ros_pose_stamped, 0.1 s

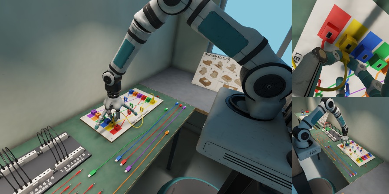R 604 67 817, 0 0 -100, 90 -43 0, 40, tips 0 -8 145, 112 -36 129, 8 17 148, -34 46 147, -111 -36 129. Base. Camera 162 532 1367, 41 -74 -54, -85 -52 7
pose: {position: {x: 0.6038, y: 0.0669, z: 0.8167}, orientation: {x: 0.845, y: 0.535, z: -0.001, w: 0.001}}
gripper: {position: 0.0400}
thumb: {thumb_x: 0.0000, thumb_y: -0.0076, thumb_z: 0.1453}
index: {index_x: 0.1120, index_y: -0.0363, index_z: 0.1290}
middle: {middle_x: 0.0081, middle_y: 0.0172, middle_z: 0.1475}
ring: {ring_x: -0.0338, ring_y: 0.0463, ring_z: 0.1465}
little: {little_x: -0.1113, little_y: -0.0364, little_z: 0.1293}
base: {forward: 0.0000, left: 0.0000, turn_left: 0.000}

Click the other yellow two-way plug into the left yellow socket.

pose: {position: {x: 0.6037, y: 0.0630, z: 0.8303}, orientation: {x: 0.859, y: 0.513, z: 0.003, w: 0.000}}
gripper: {position: 0.0250}
thumb: {thumb_x: 0.0000, thumb_y: 0.0041, thumb_z: 0.1380}
index: {index_x: 0.1116, index_y: -0.0362, index_z: 0.1287}
middle: {middle_x: 0.0014, middle_y: -0.0017, middle_z: 0.1369}
ring: {ring_x: -0.0337, ring_y: 0.0465, ring_z: 0.1462}
little: {little_x: -0.1123, little_y: -0.0368, little_z: 0.1289}
